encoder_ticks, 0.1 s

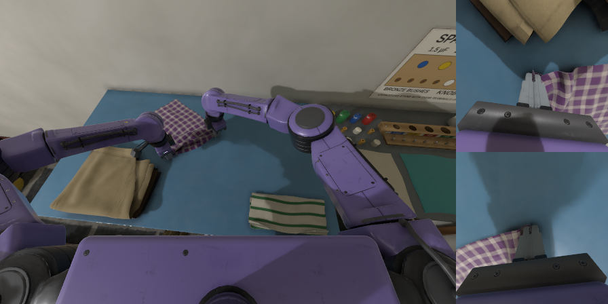R joints 88 -6 65 50 -54 -79 -44, 574 53 815, 5 3 -100, -85 -52 -5, 3. L joints 94 59 64 112 -77 -80 19, 459 252 817, 5 2 -100, 86 51 5, 4. Torso joints 739. Base. Head 0 60. Camera 116 0 1438, 50 0 -87, 0 -100 0
3047,1984,2790,2619,1432,1146,1542,3,3112,2717,2780,3319,1169,1137,2262,4,739,0,0,2048,2048,2731

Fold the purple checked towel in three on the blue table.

3079,2006,2792,2668,1448,1134,1567,2,3140,2724,2778,3343,1194,1105,2282,0,739,0,0,2048,2048,2730
